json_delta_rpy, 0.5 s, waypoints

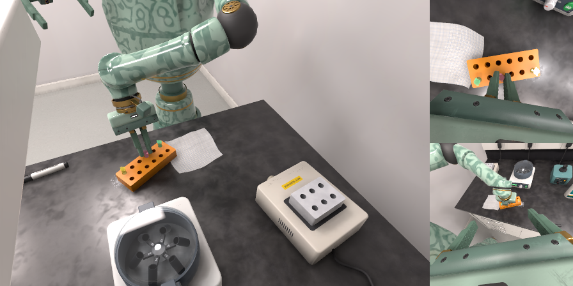R 377 -28 334, 25 75 -62, 95 -30 2, 110. L 487 195 48, 19 25 -95, 78 -63 -1, 12. Camera 870 557 540, -67 -28 -69, -36 93 -2

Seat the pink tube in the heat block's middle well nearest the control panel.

{"right": {"position": {"x": 0.1, "y": -0.1, "z": 0.0}}, "left": {"position": {"x": 0.7, "y": 23.4, "z": 80.0}, "rotation": {"roll": 0.0, "pitch": -0.1, "yaw": -0.1}, "grip": 0.07}}
